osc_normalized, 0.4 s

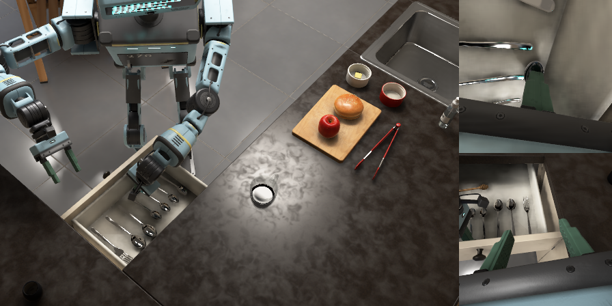R 663 -269 248, 67 42 -61, 68 -68 28, 70. L 584 -73 22, -27 -29 -92, -64 -66 39, 0. Camera 1590 80 1616, -58 10 -81, 10 99 5

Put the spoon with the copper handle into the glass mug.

[0.000, 0.000, 0.000, 0.000, 0.000, 0.000, -0.27, 0.016, 0.027, 0.046, 0.000, 0.000, 0.000, 0.60]
